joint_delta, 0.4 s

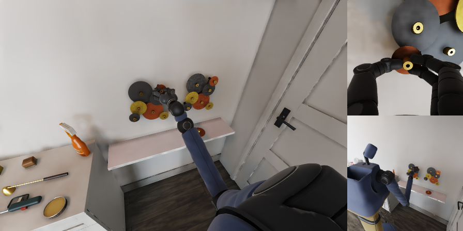R joints 12 16 3 123 -1 -47 -74, 881 -381 472, 99 -11 -1, 11 99 1, 12, tips 0 -16 157, 15 20 160, -15 17 160. Torso joints 937. Base. Head -30 38. Camera 131 -49 885, 69 -39 -61, -50 -87 0

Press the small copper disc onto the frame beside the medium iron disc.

R507501499490499503501488t500508496i500492495m500494497 B500500500
